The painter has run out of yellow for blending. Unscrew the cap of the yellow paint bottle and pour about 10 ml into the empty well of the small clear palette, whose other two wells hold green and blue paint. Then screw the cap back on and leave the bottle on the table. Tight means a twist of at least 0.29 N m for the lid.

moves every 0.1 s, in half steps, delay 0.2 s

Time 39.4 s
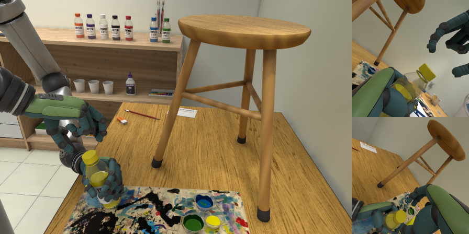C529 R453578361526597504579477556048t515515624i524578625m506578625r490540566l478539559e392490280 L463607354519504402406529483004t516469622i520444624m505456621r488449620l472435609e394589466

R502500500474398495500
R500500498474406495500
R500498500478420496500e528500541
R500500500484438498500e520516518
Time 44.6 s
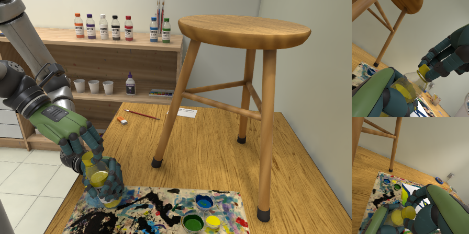C529 R455588361526596505586479453022t511529623i525564625m506567625r490543556l478542551e404515293 L463607354519505402406531484004t516469622i520444624m505456621r488449620l472436609e394589466

Rt515539481m499478490
hold
hold
Rt508521494i497490497m498488496
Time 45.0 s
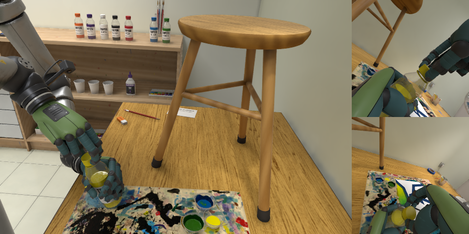C529 R455588362526596504579482441021t508529623i525562625m507568625r490543556l478542551e405518295 L463607354519505402406531484004t516469622i520444624m505456621r488449620l472436609e394589466

Rt499500500i499500500m499500500
Rt500499500i500501500m500501500
Rt501499500i500502500m500501500 L504498500498498500500
Rt501499500i500502500m500501500
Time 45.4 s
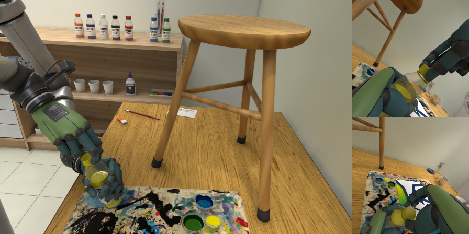C529 R455588362526597504579482441023t508528624i524563625m507569625r490543556l478542551e405518296 L463607354518505402406531484004t515469622i520444624m505456621r488449620l472435609e394589466

Rt501498500i500502500m500502500 L502498502
Rt503492500i500509500m499508500r500498504l501498502
Rt505493501i499511500r500499504l500499503
Rt505495501i499508500m499504500r500498507l501498506
